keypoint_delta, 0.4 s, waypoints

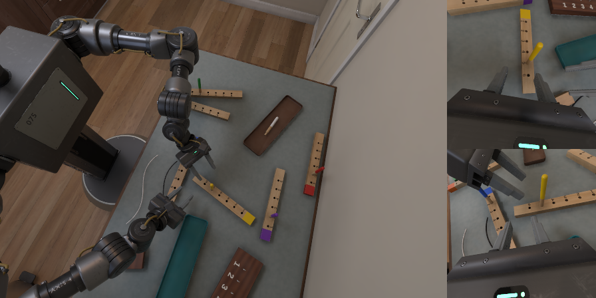R -110 787 126, 47 60 65, 81 0 -59, 40. L -37 787 209, 43 75 -50, -76 0 -66, 55. Base. Camera 869, 3 93 35, 100 -4 0

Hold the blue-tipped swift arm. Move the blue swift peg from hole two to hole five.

R470510608495494506498494510 L547483577435485478472485432
